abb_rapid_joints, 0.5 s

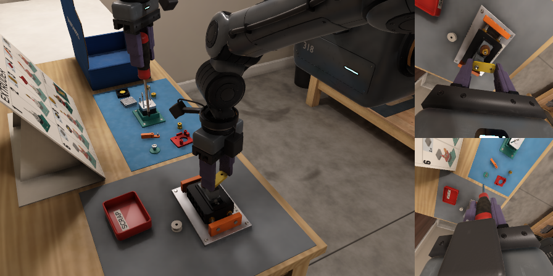R joints 146 28 -130 108 -66 43 -145, 454 -180 271, -1 1 -100, -79 -61 0, 30. L joints 123 14 -122 117 -56 18 -57, 396 58 98, 0 0 -100, -92 -40 0, 47. Torso joints 523. Base. Camera 657 525 595, -36 -71 -60, -89 45 0
T_ROB_R: MoveAbsJ [145.6,27.8,-129.6,108.5,-66.5,42.7,-145.0], vmax, fine, tool0;
T_ROB_R: g_MoveTo 30.1;
T_ROB_L: MoveAbsJ [123.2,14.5,-122.2,117.4,-55.6,18.4,-57.2], vmax, fine, tool0;
T_ROB_L: g_MoveTo 47.2;
Set_torso [523.1];
Set_base [0.0,0.0,0.0];

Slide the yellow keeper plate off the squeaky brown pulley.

T_ROB_R: MoveAbsJ [145.7,27.8,-129.6,108.3,-66.6,42.9,-145.1], vmax, fine, tool0;
T_ROB_R: g_MoveTo 0.3;
T_ROB_L: MoveAbsJ [125.4,14.0,-125.5,118.6,-51.9,18.5,-83.3], vmax, fine, tool0;
T_ROB_L: g_MoveTo 37.2;
Set_torso [522.2];
